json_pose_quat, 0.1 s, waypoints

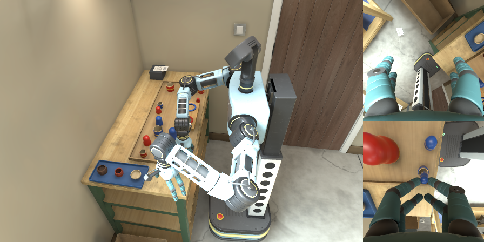R 350 100 87, 0 0 -100, -100 5 0, 11, tips 19 -12 131, 19 15 131, -19 9 129, -19 -9 129. L 363 432 310, 0 0 -100, 67 -74 0, 112, tips 19 66 131, 19 -66 131, -19 -66 131, -19 66 131. Base. Camera 203 957 1139, 12 -72 -68, -99 -10 -7
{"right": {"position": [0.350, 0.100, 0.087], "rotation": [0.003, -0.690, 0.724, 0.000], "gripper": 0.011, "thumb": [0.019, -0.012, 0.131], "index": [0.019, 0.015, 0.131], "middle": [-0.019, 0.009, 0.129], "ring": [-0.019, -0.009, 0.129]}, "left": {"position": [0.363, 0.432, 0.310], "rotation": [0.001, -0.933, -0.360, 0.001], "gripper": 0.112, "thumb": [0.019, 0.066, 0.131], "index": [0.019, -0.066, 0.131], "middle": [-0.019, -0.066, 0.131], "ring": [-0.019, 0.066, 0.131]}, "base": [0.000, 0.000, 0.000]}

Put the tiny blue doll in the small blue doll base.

{"right": {"position": [0.351, 0.098, 0.054], "rotation": [0.000, -0.692, 0.722, -0.002], "gripper": 0.000, "thumb": [0.019, -0.007, 0.129], "index": [0.019, 0.008, 0.129]}, "left": {"rotation": [0.002, -0.933, -0.360, 0.001]}}
